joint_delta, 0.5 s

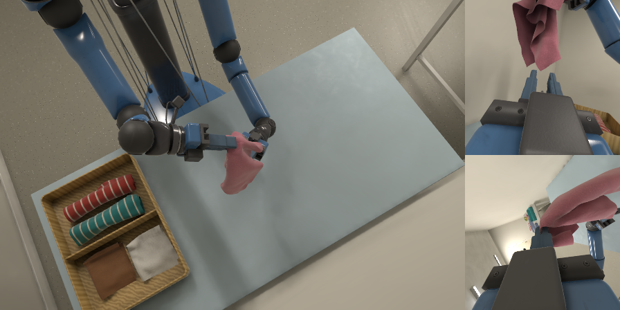R joints -4 54 98 54 -103 65, 655 1 512, 35 81 -47, -18 -43 -88, 2. L joints -3 18 67 131 -64 -116, 636 31 259, 45 -70 55, -85 -53 0, 24. Torso joints 672. Base. Camera 932 -107 1318, -29 12 -95, 49 87 -4

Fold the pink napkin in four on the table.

R500500501499500500498 L500499502499501502500 B500500500
